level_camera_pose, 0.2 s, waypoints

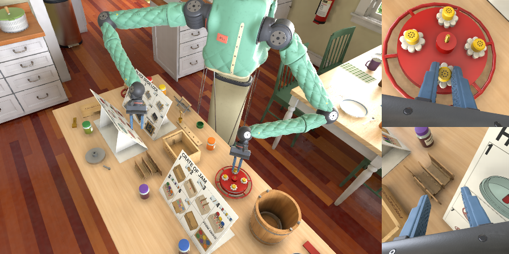R -254 1054 976, 2 74 -67, -100 0 -2, 46. L 315 1205 813, -19 75 -63, -96 0 29, 19. Base. Camera 2053, 4 73 68, 100 -5 0
R437764494502574433400500498046 L579801453481575437404500529019 B500500500

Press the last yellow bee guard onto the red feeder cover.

L579803453481576438404500529000
